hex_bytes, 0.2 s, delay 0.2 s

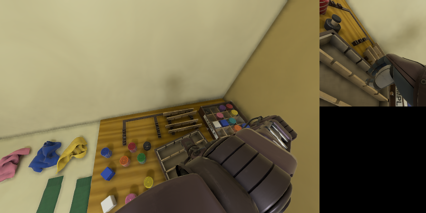R 150 657 212, 13 99 10, -33 -5 94, 15, tips 13 25 104, 19 53 105, 5 53 105, -8 34 55, -18 33 50. Base. Camera 1586, 0 78 63, 100 0 0

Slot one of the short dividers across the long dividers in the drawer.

82B9967DB853813828CD7800800800800800800800800800800800800800800800800800800
